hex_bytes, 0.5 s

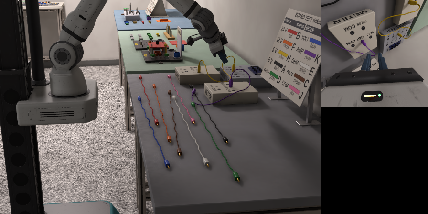R 256 412 1852, 45 76 47, -7 -49 87, 20. Base. Camera 590, 0 32 95, 100 1 0

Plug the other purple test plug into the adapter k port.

9358AF6C5780884C7BD0B800800800
